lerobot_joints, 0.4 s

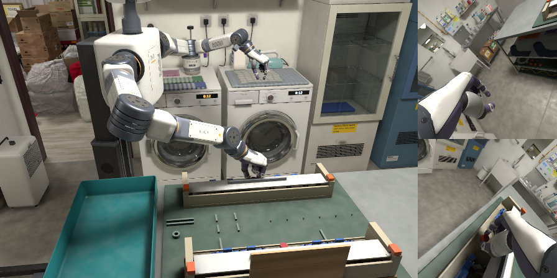R joints 87 66 -115 108 56 -28 31, 537 -282 50, 6 -1 -100, 87 49 5, 6, tips 15 33 124, 15 62 125, 6 45 62, -10 43 55, -22 42 51. L joints 34 70 -23 110 69 -65 10, 552 370 214, 12 1 -99, -94 31 -11, 7, tips 15 -31 124, 15 -62 125, 6 -43 74, -10 -40 66, -22 -39 59. Torso joints 777. Camera 523 -1235 717, -13 87 -47, 99 14 -1
{"right_j1.pos": 87.2, "right_j2.pos": 66.4, "right_j3.pos": -114.8, "right_j4.pos": 107.7, "right_j5.pos": 56.3, "right_j6.pos": -28.1, "right_j7.pos": 31.4, "right_grip.pos": 6, "right_thumb_x.pos": 14.8, "right_thumb_y.pos": 32.5, "right_thumb_z.pos": 124.3, "right_index_x.pos": 15.3, "right_index_y.pos": 61.8, "right_index_z.pos": 125.4, "right_middle_x.pos": 6.4, "right_middle_y.pos": 44.7, "right_middle_z.pos": 62.3, "right_ring_x.pos": -9.7, "right_ring_y.pos": 43.3, "right_ring_z.pos": 55.5, "right_little_x.pos": -22.1, "right_little_y.pos": 41.9, "right_little_z.pos": 50.8, "left_j1.pos": 34.3, "left_j2.pos": 69.7, "left_j3.pos": -23.0, "left_j4.pos": 110.0, "left_j5.pos": 68.5, "left_j6.pos": -65.4, "left_j7.pos": 9.7, "left_grip.pos": 7, "left_thumb_x.pos": 15.2, "left_thumb_y.pos": -31.4, "left_thumb_z.pos": 124.3, "left_index_x.pos": 15.3, "left_index_y.pos": -62.4, "left_index_z.pos": 125.5, "left_middle_x.pos": 6.3, "left_middle_y.pos": -43.5, "left_middle_z.pos": 74.0, "left_ring_x.pos": -9.5, "left_ring_y.pos": -39.8, "left_ring_z.pos": 66.4, "left_little_x.pos": -21.5, "left_little_y.pos": -38.7, "left_little_z.pos": 59.2, "t1.pos": 777.5}

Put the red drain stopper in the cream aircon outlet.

{"right_j1.pos": 87.1, "right_j2.pos": 66.4, "right_j3.pos": -114.8, "right_j4.pos": 107.7, "right_j5.pos": 56.3, "right_j6.pos": -28.0, "right_j7.pos": 31.5, "right_grip.pos": 14, "right_thumb_x.pos": 14.9, "right_thumb_y.pos": 26.2, "right_thumb_z.pos": 124.5, "right_index_x.pos": 15.2, "right_index_y.pos": 67.6, "right_index_z.pos": 125.6, "right_middle_x.pos": 6.3, "right_middle_y.pos": 44.8, "right_middle_z.pos": 63.2, "right_ring_x.pos": -9.8, "right_ring_y.pos": 42.9, "right_ring_z.pos": 56.4, "right_little_x.pos": -21.8, "right_little_y.pos": 41.9, "right_little_z.pos": 50.8, "left_j1.pos": 34.3, "left_j2.pos": 69.7, "left_j3.pos": -23.0, "left_j4.pos": 110.0, "left_j5.pos": 68.5, "left_j6.pos": -65.4, "left_j7.pos": 9.8, "left_grip.pos": 7, "left_thumb_x.pos": 14.9, "left_thumb_y.pos": -30.5, "left_thumb_z.pos": 124.2, "left_index_x.pos": 15.0, "left_index_y.pos": -62.3, "left_index_z.pos": 124.7, "left_middle_x.pos": 6.2, "left_middle_y.pos": -43.5, "left_middle_z.pos": 74.2, "left_ring_x.pos": -9.5, "left_ring_y.pos": -39.8, "left_ring_z.pos": 66.5, "left_little_x.pos": -21.4, "left_little_y.pos": -38.7, "left_little_z.pos": 59.2, "t1.pos": 777.4}
